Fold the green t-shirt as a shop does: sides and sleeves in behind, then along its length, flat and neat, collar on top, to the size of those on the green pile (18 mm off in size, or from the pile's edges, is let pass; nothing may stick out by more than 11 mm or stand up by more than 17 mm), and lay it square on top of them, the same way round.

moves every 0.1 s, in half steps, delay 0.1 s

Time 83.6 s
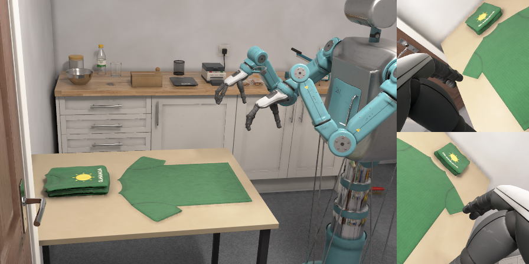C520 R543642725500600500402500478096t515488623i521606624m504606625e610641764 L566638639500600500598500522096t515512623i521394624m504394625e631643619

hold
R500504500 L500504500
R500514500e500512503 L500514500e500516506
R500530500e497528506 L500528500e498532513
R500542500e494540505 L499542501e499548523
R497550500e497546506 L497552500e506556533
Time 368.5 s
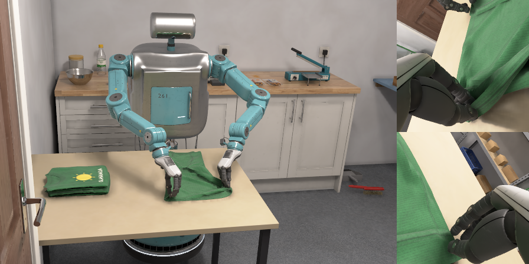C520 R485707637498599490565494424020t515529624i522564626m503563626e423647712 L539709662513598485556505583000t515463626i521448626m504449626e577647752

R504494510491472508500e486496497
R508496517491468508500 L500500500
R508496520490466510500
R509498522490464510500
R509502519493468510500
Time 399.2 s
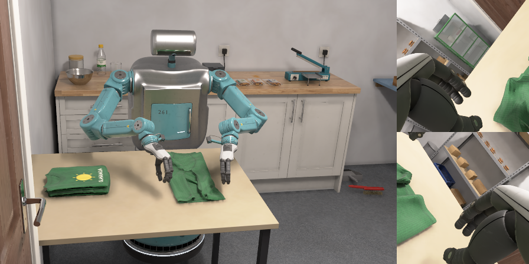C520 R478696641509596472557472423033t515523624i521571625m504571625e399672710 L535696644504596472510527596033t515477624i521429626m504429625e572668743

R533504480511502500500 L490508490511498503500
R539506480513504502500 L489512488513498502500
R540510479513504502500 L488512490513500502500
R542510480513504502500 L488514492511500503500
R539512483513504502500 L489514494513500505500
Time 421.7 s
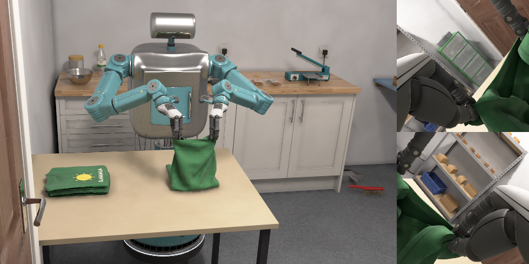C520 R488664669516595472547468418000t514537625i522549625m503546625e401655716 L522664676496595469512532594000t515463625i521450626m503454625e582651758

R493530542507502505500 L491532541507500499500
R491534544507502505500 L493536539507500499500
R493538542507500505500 L493538539507502499500
R491540541507500505500e488516511 L490540539508502500500
R490542542507502505500e490516512 L491542541508502500500
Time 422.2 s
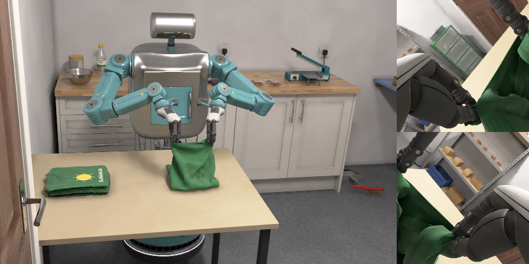C520 R486673680513597478548474416000t514537625i522549625m503546625e399659719 L520673687497597474513526596000t515463625i521450626m503454625e583655763

R490544542507502505500e491520514 L491544541509502498500
R493542542508502503500e492522515 L490542542509502498500
R493540542508502503500 L490540542507502499500
R493538542507500505500 L491540541507500499500
R491538541506500503500 L493538539507500499500
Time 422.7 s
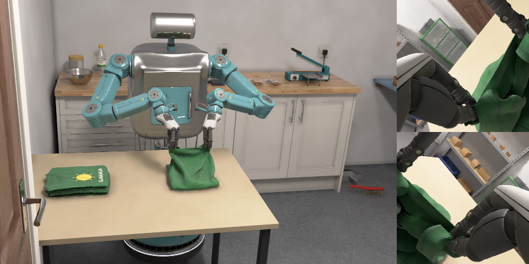C520 R483684691509598484547481414000t514537625i522549625m503546625e397665723 L518684698497598481514519597000t515463625i521450626m503454625e584660768

R491538538506500503500 L491536538507500499500
R491536538506502503500 L492536535507502499500
R493534537507502505500 L492534535507502499500
R493532534 L492532532507500499500
R495530530506500503500 L493530531506500500500
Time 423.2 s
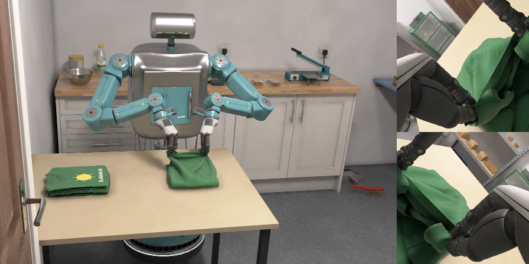C520 R481693701506599489547487412000t514537625i522549625m503546625e396670727 L516693707498599487515513598000t515463625i521450626m503454625e584664772

R493528528 L495526527506502500500
R496524525504500502500 L495524524
R496522523504500502500 L495522521504500499500e501504507
R496520520504500502500 L496520520
R497516517503500503500 L498516515503500500500
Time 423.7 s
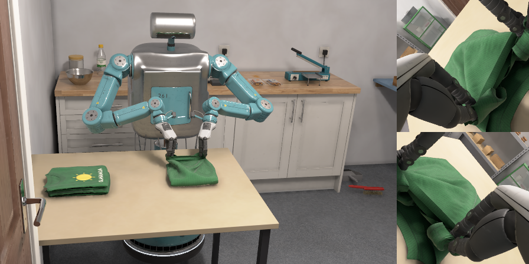C520 R480700708505600492547491412000t514537625i522549625m503546625e395673730 L515700714499600491515509598000t515463625i521450626m503454625e585666775

R498508510 L498510510
hold
hold
hold
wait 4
R500490494499500499500e498492491 L502488496
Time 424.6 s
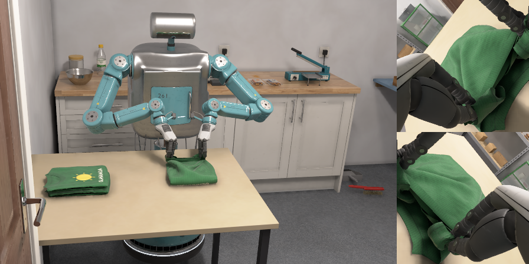C520 R480701710504600493547492412000t514537625i522549625m503546625e395673731 L514702716498600492516508598000t515463625i521450626m503454625e585666776

R502480490e499486487 L500478492497498500500
R503472486497498497500e502486485 L502470487
R503468483496498498500e503486486 L503468486497498500500
R504464480496498498500 L506464483496498501500
R505458479496498498500 L505460482494498500500
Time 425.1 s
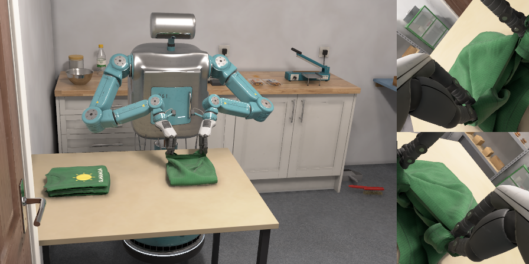C520 R480694706505599490548489413000t514537625i522549625m503546625e395670727 L515694712498599489514511598000t515463625i521450626m503454625e585664773

R505458476494498497500 L505458479494498500500
R505454473494498497500 L505456476494498500500
R505454470494498497500 L505454473493498501500
R507452469494498497500 L507450469493498501500
R508450465493498495500 L508450465493498501500
